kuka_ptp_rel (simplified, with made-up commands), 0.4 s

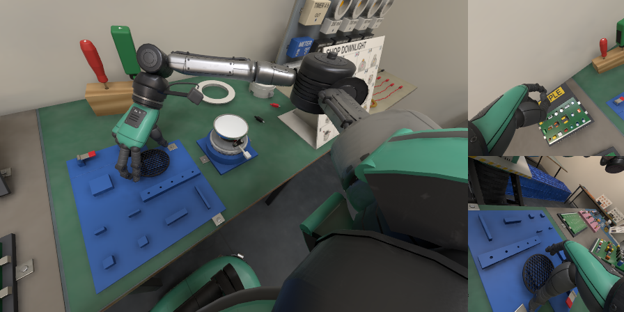R joints 98 42 -90 95 120 -73 -74, 469 -70 814, 0 0 -100, -50 87 0, 96, tips 15 -12 123, 24 105 125, 6 106 125, -10 40 66, -21 39 60. L joints 124 62 -73 103 83 -93 40, 540 265 1102, 0 0 -100, -100 0 0, 0, tips 33 -78 95, 28 -109 121, 5 -40 64, -10 -38 59, -22 -37 55. Torso joints 152. Base. Head -37 41. Camera 172 -51 1183, 42 -45 -79, -58 -80 15

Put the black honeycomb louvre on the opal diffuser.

R: PTP_REL {A1 -0.87, A2 -0.20, A3 -0.16, A4 -0.37, A5 -0.57, A6 0.52, A7 -0.51}
